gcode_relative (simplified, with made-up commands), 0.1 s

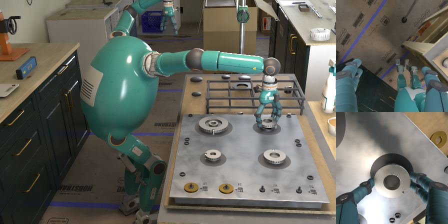R 245 -788 94, 1 0 -100, 100 2 1, 68, tips 0 -44 145, 12 41 147, -12 42 147. L 446 242 231, 0 1 -100, 0 -100 -1, 126, tips 0 75 145, 12 -74 147, -12 -74 147. Base. Camera -833 -1760 868, 47 76 -45, 84 -55 -5

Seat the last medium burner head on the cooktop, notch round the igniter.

T1 G91 G1 X-0.2 Y0.0 Z-4.6 A0.0 B0.0 C0.0 S53.2
